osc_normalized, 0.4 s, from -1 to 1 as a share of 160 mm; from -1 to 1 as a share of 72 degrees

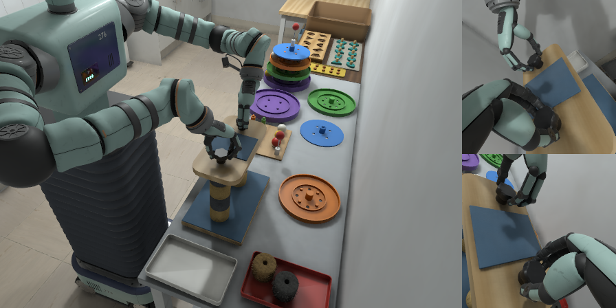R 481 -104 263, -1 0 -100, 85 52 -1, 29, tips 12 18 104, 19 61 106, 3 60 105. L 490 47 265, 0 0 -100, -24 97 0, 30, tips 15 -18 104, 18 -61 105, 4 -59 105. Base. Camera 672 -655 787, -21 71 -67, 95 32 4

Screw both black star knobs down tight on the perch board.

[0.008, 0.002, -0.003, -0.004, -0.001, -0.712, 0.61, -0.017, -0.043, 0.013, 0.005, 0.048, 0.014, -0.006, 0.016, 0.007, -0.004, -0.002, 0.000, -0.001, 0.000, -0.713, 0.61, 0.011, 0.042, 0.013, 0.002, -0.029, 0.009, -0.003, -0.007, 0.007, 0.000, 0.000, 0.000]
